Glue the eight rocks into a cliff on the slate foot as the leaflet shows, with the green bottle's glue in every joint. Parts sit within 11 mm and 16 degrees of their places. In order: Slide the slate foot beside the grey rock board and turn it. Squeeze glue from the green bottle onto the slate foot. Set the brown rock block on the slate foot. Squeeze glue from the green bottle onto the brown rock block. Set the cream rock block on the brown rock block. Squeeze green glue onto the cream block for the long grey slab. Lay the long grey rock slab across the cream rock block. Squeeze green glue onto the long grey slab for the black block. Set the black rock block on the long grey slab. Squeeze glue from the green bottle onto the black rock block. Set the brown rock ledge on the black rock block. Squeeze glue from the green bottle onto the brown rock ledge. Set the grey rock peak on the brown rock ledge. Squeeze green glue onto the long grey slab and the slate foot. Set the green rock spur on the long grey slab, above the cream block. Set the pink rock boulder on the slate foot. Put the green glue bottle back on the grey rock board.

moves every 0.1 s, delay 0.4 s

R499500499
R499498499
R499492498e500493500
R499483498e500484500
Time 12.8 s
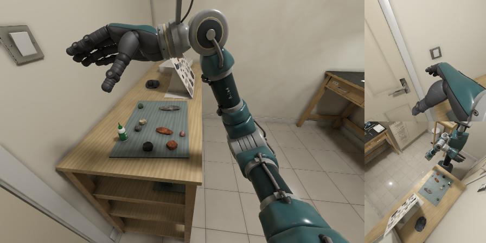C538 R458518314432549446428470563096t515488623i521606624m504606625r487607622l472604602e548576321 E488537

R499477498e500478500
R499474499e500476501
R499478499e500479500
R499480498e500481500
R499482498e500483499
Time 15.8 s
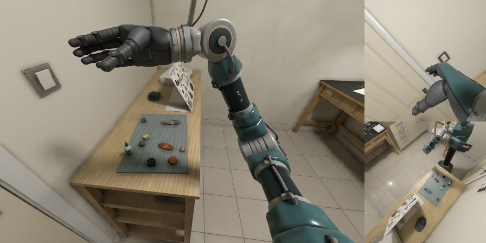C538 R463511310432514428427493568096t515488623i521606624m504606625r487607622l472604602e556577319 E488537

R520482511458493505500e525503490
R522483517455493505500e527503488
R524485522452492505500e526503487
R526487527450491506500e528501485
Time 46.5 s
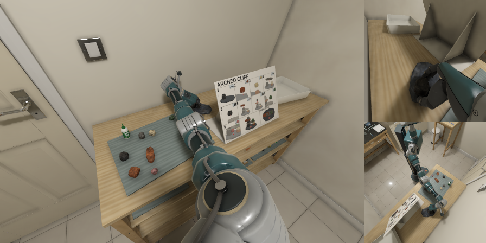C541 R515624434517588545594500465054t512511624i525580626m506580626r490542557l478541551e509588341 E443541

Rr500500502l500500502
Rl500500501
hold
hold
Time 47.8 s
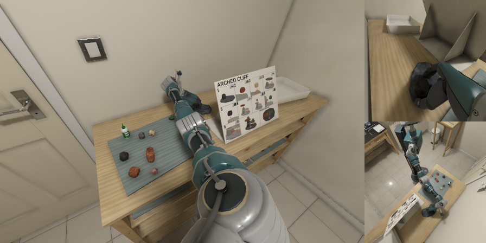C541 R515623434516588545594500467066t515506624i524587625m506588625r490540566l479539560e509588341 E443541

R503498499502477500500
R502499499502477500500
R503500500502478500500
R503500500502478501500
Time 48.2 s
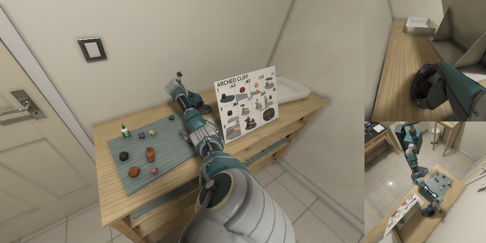C541 R516623434501587550600501497066t515506624i524587625m506588626r490540566l479539560e522599337 E443541

R502500500501478501500
R502500500501480500500
R502500500501484500500t500504501i500496501m500497500e520498493
R502500499501491500500t500506501i500494501m500495500
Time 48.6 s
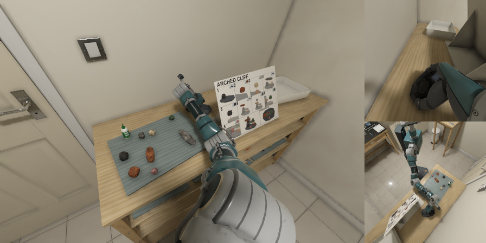C541 R516623434484586549595501530066t515506624i524587625m506588626r490540566l479539560e536604332 E443541

Rt500506500i500494500m500495500
Ri500496500m500495500
Rt500503500i500495500m500495500
Rt500504500i500495500m500495500
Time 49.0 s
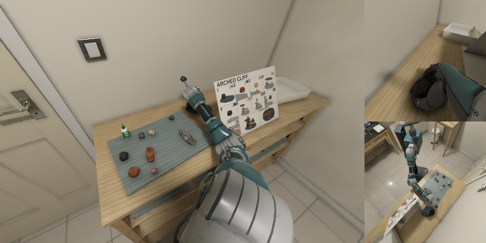C541 R516624435471585544584500554063t515508624i524585625m506586626r490540566l479539560e546605328 E443541

Rt500504500i500495500m500495500
Rt500499500i500495500m500495500
R500499499i500495500m500495500
Ri500499500m500495500
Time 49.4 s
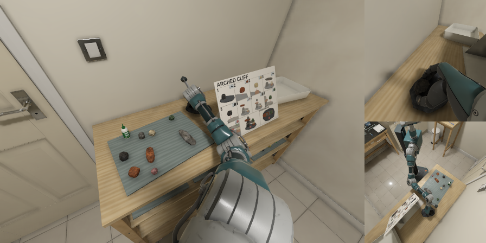C541 R516624434471585544584500555051t515513624i524578626m506580626r490540566l479539560e547605327 E443541

Rm500494500
Rm500494500
Rt500507499i500496499m500497498
Rt501522496i499489497m500491496r500500498l500500498
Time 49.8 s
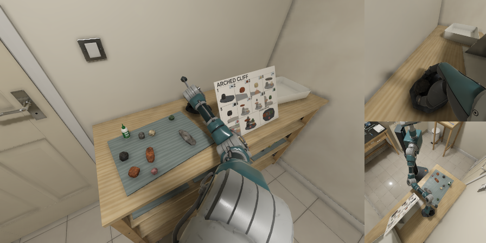C541 R516624435471585544584500555045t515513624i524574626m506573626r490540566l479539560e547605327 E443541

Rt503534492i498483496m500485494r500500497l501500497
Rt504537489i498481495m500482493
Rt504537489i498480495m499481493r500500497l501501497
Rr500500497
Rl500500498
Rr500500497l500500498
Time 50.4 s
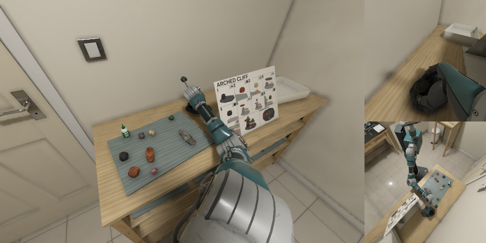C541 R516624435471585544584500555040t514516624i524572625m506571625r490540564l479539558e547605327 E443541

hold
Rr500501497l500501498
hold
hold
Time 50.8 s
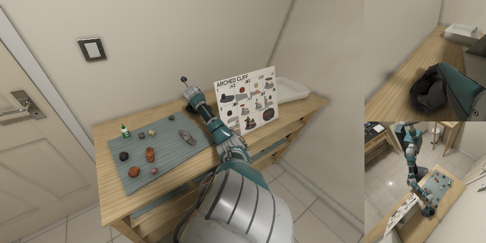C541 R516624435471585544584500555039t514517624i524572625m505570625r491540560l479540554e547605327 E443541

R499500499t505537489r499501498l500501498
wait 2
R499500498500504500500
R499499498500508500500
R499499498500511500500
R499500497500513500500
R499500497500513500500t508536489r500501500
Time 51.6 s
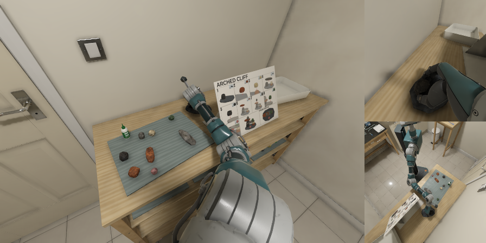C541 R516624435471585544584500555039t514517624i524572625m505570625r490542556l478542551e547605328 E443541

R499500497500513500500
R499500497500514500500
R498500497500514500500
R498501497499514500500t510536489i496480494m500480492
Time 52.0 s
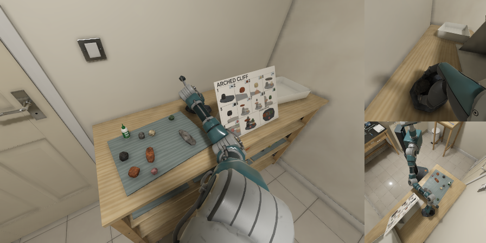C541 R516623434477585548591500542039t512517624i525571625m506571626r490542556l478542551e543605329 E443541

R499501497499514500500
R499501497500514500500
R499501497500514500500
R498501497499514501500
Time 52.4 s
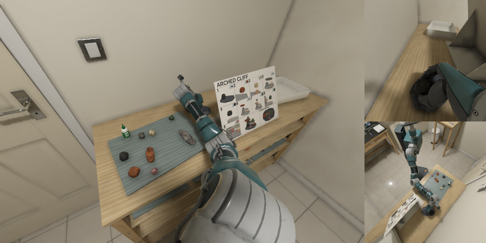C541 R516623434487585552597500525038t512518624i525571625m506571626r490543556l478542551e536605331 E443541

R498501497499514501500t511536488
R499501497500514500500
R499501497500514500500
R499501497499514500500
